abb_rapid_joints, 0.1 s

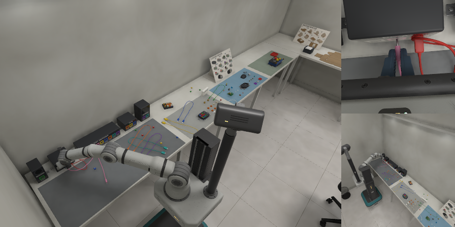R joints 57 77 43 -20 40 45, 467 -708 49, 1 -42 -91, -100 -3 0, 9. Torso joints 585. Base. Camera 617 432 1419, -54 -52 -66, -72 69 6
MoveAbsJ [56.7,77.0,43.5,-19.8,39.9,44.7], vmax, fine, tool0;
g_MoveTo 8.7;
Set_torso [584.9];
Set_base [0.0,0.0,0.0];

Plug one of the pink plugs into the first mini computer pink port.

MoveAbsJ [56.9,78.1,41.3,-19.6,40.8,44.1], vmax, fine, tool0;
g_MoveTo 0.0;
